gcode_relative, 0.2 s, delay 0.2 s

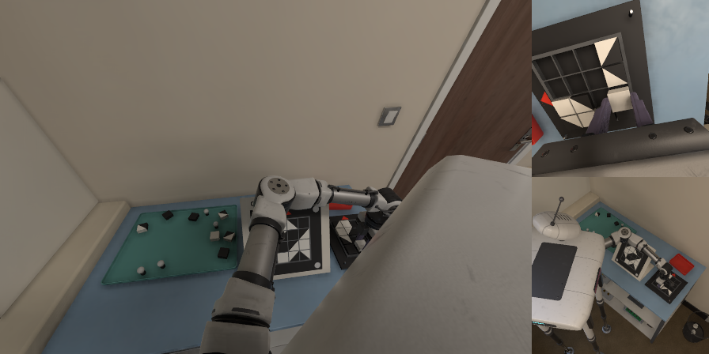R 291 -587 58, 0 0 -100, -83 56 0, 35. Base. Head -40 37. Camera 236 -56 663, 61 -52 -60, -65 -76 0

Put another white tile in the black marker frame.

G91 G1 X0.0 Y0.1 Z-7.1 A0.0 B0.0 C0.0 S0.0
